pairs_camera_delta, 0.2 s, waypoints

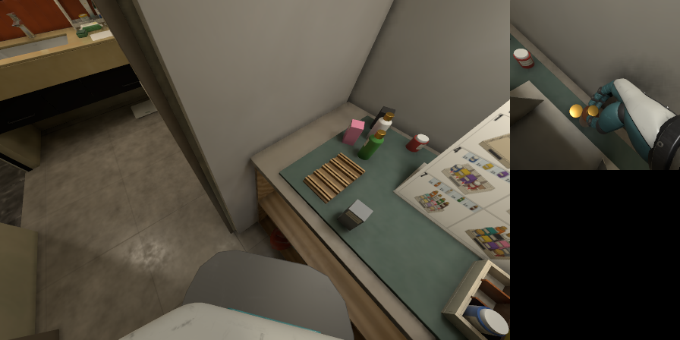R 737 30 404, -26 53 81, 59 -57 57, 18, tips 15 29 124, 23 61 125, 6 63 124, -10 43 56, -22 42 51. Base. Camera 504, -3 -56 -83

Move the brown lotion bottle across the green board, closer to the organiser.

position x=-7 y=-7 z=+5 rotation rx=-0.8 ry=+0.5 rz=-0.5 grip=-15 thumb thumb_x=+1 thumb_y=+17 thumb_z=-5 index index_x=-2 index_y=-9 index_z=-3 middle middle_x=+0 middle_y=-9 middle_z=-4 ring ring_x=+0 ring_y=+0 ring_z=+0 little little_x=+1 little_y=+0 little_z=+0 | base forward=+0 left=+0 turn_left=+0.0
